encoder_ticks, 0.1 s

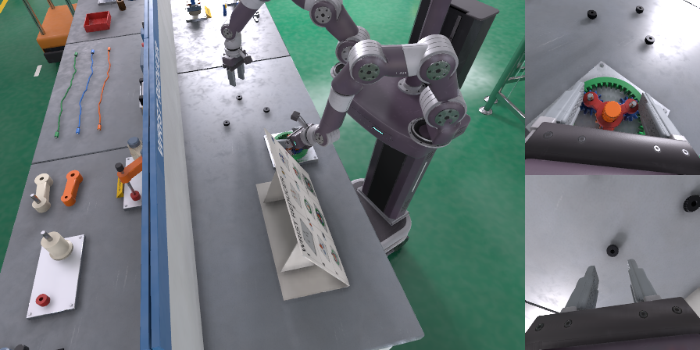R joints 49 41 9 90 0 39 19, 354 -533 104, 0 -1 -100, 93 37 0, 46. L joints -37 26 55 90 132 46 9, 344 -171 55, 15 -78 -61, -98 -20 0, 83. Torso joints 697. Base. Camera 872 593 974, -30 -56 -77, -85 52 -4
2610,2516,2154,3070,2044,2494,2267,46,1632,2342,2679,3066,3553,2575,2148,83,697,0,0,2048

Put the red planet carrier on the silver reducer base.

2610,2515,2154,3071,2044,2494,2267,46,1629,2339,2680,3070,3560,2570,2147,73,698,0,0,2048
